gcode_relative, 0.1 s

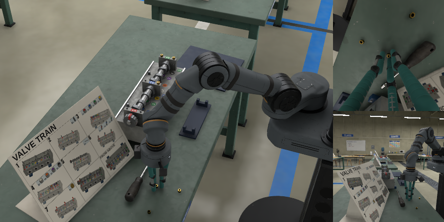R 476 387 16, 0 0 -100, 18 98 0, 20. Base. Camera 58 1404 1320, 27 -70 -66, -93 -36 1

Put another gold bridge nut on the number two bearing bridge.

G91 G1 X0.1 Y0.2 Z-1.0
